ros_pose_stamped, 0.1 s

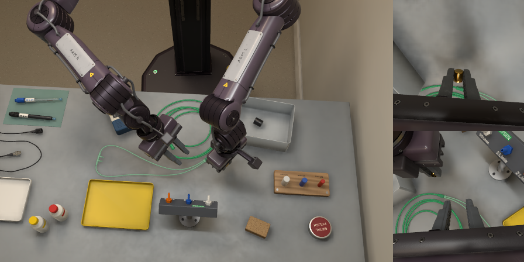R 628 -37 909, 22 50 -84, 79 -59 -14, 26. L 631 87 846, -1 0 -100, 70 -71 0, 15. Camera 1043 14 1950, -42 0 -91, 3 100 -2
right_pose: {position: {x: 0.6275, y: -0.0372, z: 0.9085}, orientation: {x: -0.865, y: -0.413, z: -0.217, w: 0.185}}
right_gripper: {position: 0.0255}
left_pose: {position: {x: 0.6306, y: 0.0869, z: 0.8464}, orientation: {x: -0.925, y: -0.380, z: 0.002, w: 0.001}}
left_gripper: {position: 0.0153}

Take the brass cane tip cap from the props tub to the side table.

right_pose: {position: {x: 0.6283, y: -0.0371, z: 0.9110}, orientation: {x: -0.865, y: -0.413, z: -0.218, w: 0.184}}
left_pose: {position: {x: 0.6324, y: 0.0864, z: 0.8234}, orientation: {x: -0.924, y: -0.383, z: 0.002, w: 0.001}}
left_gripper: {position: 0.0000}
